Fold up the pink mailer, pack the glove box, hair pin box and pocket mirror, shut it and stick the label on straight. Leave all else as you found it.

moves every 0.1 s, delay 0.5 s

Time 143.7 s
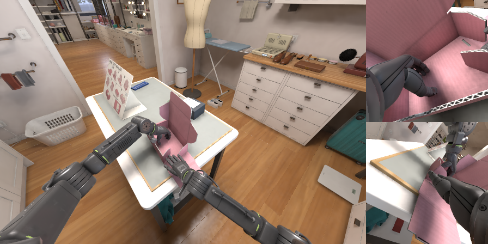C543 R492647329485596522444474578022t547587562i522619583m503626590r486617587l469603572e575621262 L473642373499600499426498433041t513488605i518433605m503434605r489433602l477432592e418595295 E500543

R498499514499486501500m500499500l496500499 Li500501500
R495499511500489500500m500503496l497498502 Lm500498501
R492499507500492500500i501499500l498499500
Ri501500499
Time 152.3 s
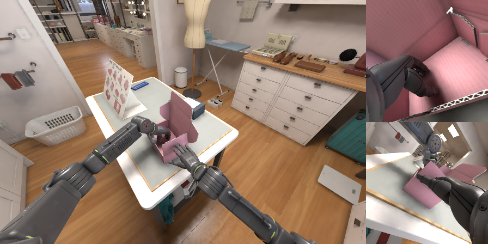C543 R499629330479591537455457579049t562544591i519601598m504611599r488608595l470597579e578621255 L473642373499600499426498433041t513488605i517435605m504434605r489433602l477432592e418595295 E500543

R497490506503498502500t496509501i500493501m500495500r500491500l501496502
R494479512507496504500t498515501i500489501m500492500r500488500l501492504 Li501500501
R492475517508495505500i500488500m500488500r500488500l500492504
R491479518t500507500i500490500m500495500r500490500l500492503 Li501499500
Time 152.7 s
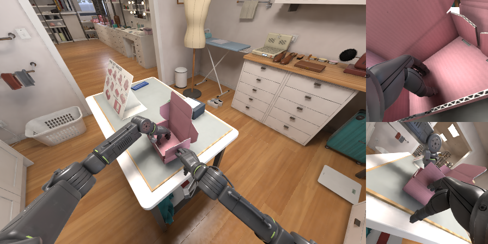C543 R499629330479591537455458579081t518492604i518589604m504588606r489593602l476587586e578621255 L473642373499600499426498433041t513488605i517435605m504434605r489433602l477432592e418595295 E500543

R490486517t500503500i500496500m500496500r500495500l500496501e494495520 Li501499500
R490492515t500504500i499500500r500497500l500496501
R491496513t500510499i500498500m500497500 Lm499499501
R492498511t501519497i500492499m500496499
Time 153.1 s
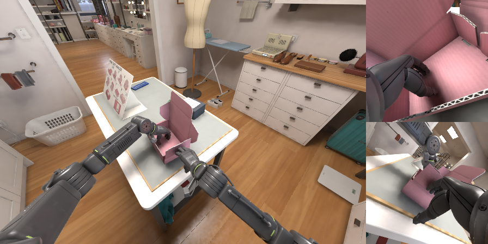C543 R498625332476589540454454576064t513502605i518579606m503578605r490580602l477581589e578621258 L473642373499600499426498433041t513488605i517435606m504434605r489433602l477432592e418595295 E500543

R492501513t500497500i500499500m500501500r500499500
R490503515
R488505518m500504501
R487507520
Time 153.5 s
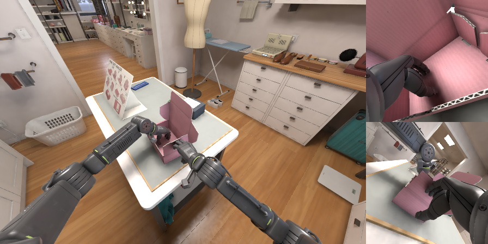C543 R495621338473587542454450573051t513508605i517573606m503571605r490573602l477575591e576620263 L473642373499600499426498433041t513488605i518435605m504434605r489433602l477432592e418595295 E500543

R488508519i500504500m500502500 Li500499500m499499501
R490509516i500505500
R492507511
R494507508i500503500m500502500 Li501498500
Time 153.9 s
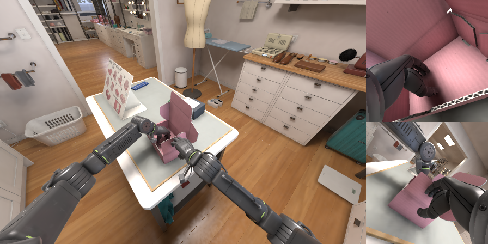C543 R492621342473586542454450573047t513510605i517569605m503570605r490572602l477574592e573619267 L473642373499600499426498433041t513488605i518434605m503434605r489433602l477432592e418595295 E500543

R496508506
R497510505i500499500
R498512503 Lm500499501
R499514501
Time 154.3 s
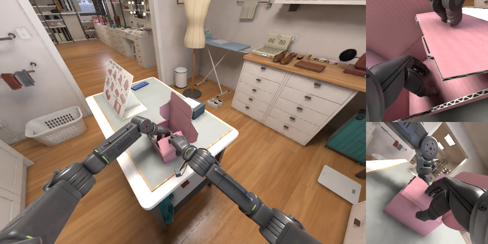C543 R488624348473586542454450573052t512507605i517571605m503571605r490572602l477574592e569619270 L473642373499600499426498433041t513488605i518434605m503434605r489433602l477432592e418595295 E500543

R500515499i500499500 Li500499500
R501516498
R501513498m501500501
Rm501499501
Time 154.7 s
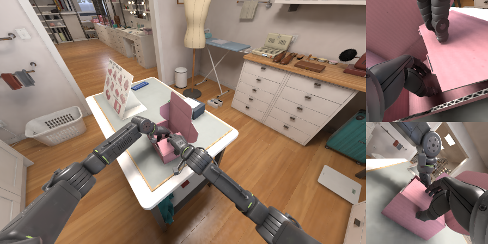C543 R487626350473586543454450573053t512507605i517573605m503572605r490572602l477574592e567619270 L473642373499600499426498433041t513488605i518434605m503434605r489433602l477432592e418595295 E500543

Ri500498500m501498501
Rm500498500 Li499499501
Ri500497500m500498500
hold
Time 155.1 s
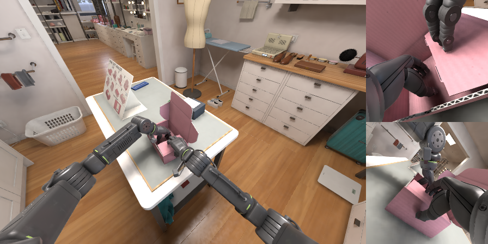C543 R487631350473586543454450573054t512507605i517573605m503574605r490572602l477574592e567620268 L474642373499600499426498433041t513488605i518434605m503434605r489433602l477432592e418595295 E500543

Rm500498500
hold
Rm500498499 Li499499500
Ri501498500
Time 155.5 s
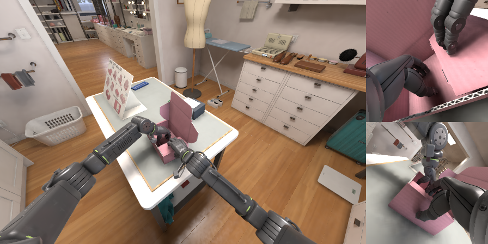C543 R487632350473586543454450573053t512507605i517573605m504573606r490572602l477574592e567620268 L474642373499600499426498433041t513488605i518434605m503434605r489433602l477432592e418595295 E500543

Rm499499499 Lm500500501
Rr500499500l500499500
R502501502499500499500t500504500i499500500r500495500l500495500 Lm501500501
R504503506498501499500m500500501
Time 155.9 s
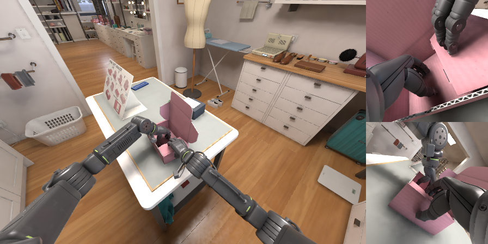C543 R487632350473586543454450573052t512507605i517571605m504572606r490572602l477574592e567620268 L474642373499600499426498433041t513488605i518434606m503434605r489433602l477432592e418595295 E500543

R505504507497501498500t500504500r500495500l500496500
R504505505496501497500t500507499i500495500m500498500 Li499499500
R502505502495500496500m500497499r500499500
R502505500493500496500t499507500i500495500r500499500l500499500
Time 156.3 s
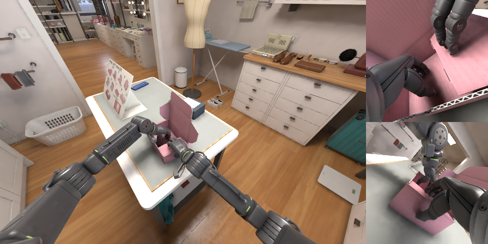C543 R487632350473586542454450573051t513508605i518571605m503571605r490570602l477571592e567620268 L474642373499600499426498433041t513488605i518434606m503434605r489433602l477432592e418595295 E500543

R501505499492500495500t498507500i500495500m500497500l500498500
R501505499492500495500i500494499r500498500l500498500 Li500499499
R501505499492500495500i500494499m500496500l500498500
R501504499492500495500t498505499i500494500r500498500l500497500
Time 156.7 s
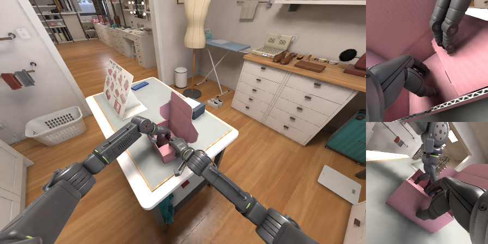C543 R489633351476589539453454575047t514511604i518570605m503570605r490567602l477568592e568619270 L474642373499600499426498433042t513488605i517434606m503433605r489433602l477432592e418595295 E500543

R502503498492500495500t499505499i500494500m500496500r500498500 Li500501501m500500501
R502503498492500495500i500494500r500497500l500497500
R502503498492500495500t500504500m500497500
R502502498493500496500t500504500i500494500m500497500r500497499l501498500 Li501501500
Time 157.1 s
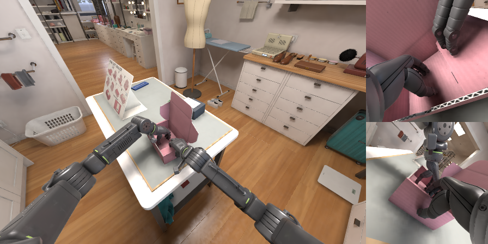C543 R489635350480593532451463579040t513515605i518567605m503568605r490566602l476565592e567618273 L474642373499600499426498433042t513488605i517433605m504434605r489433602l477432592e419595295 E500543

R502502497494500496500m500497500r500497499l501498500
R502502498496500497500t501505499i499494499m500496499r500499500l500497500 Li501502500
R501501498t501506499i499494499m500496500l500497500 Lm499500501
R501501498t501507499i499493499m500496500l500497500
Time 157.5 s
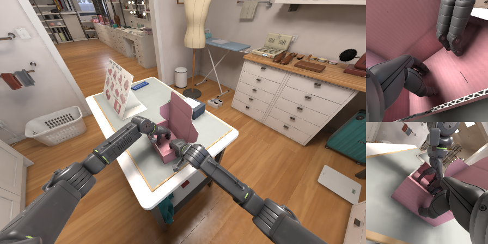C543 R490636350485596524449472581033t512519604i518564605m503565605r490564602l476562592e566616276 L474642373499600499426498433042t513488605i517433606m504434605r489433602l477432592e419595295 E500543

R501500498t500507499i500493499m500496500r500499500
R502500498t500508498i500492499m500495499l500498500
Rt501509498i500491499m500495499l500497500 Lm499499501
Rt501510497i500491498m500495499r500498500 Li501502500
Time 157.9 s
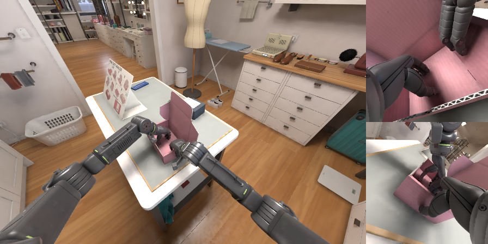C543 R490636349489598518448479583026t513523603i518561605m503562605r490562602l477559592e566615277 L474642372499600499426498433041t513488605i517433605m504434605r489433602l477432592e419595295 E500543

Rt501511497i499491498m500495499
Rt501512496i499490497m500494498
Rt501514495i499489497r500498500
Rt501515495m500494498l500498499 Li500502500
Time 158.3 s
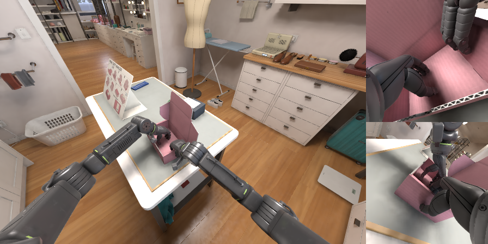C543 R490637348489598518448479583019t513527603i518558605m503559605r490561602l477557592e566616277 L474642372499600499426498433041t513488605i518433605m504434605r489433602l477432592e418595295 E500543

Rt501516494i500489497r500498500
Rt502517494i500488497m501494498r500498500
R500500499501500501500t502518493m501493498r500498500
R501500498507500504500t502519492i499487496r500497499
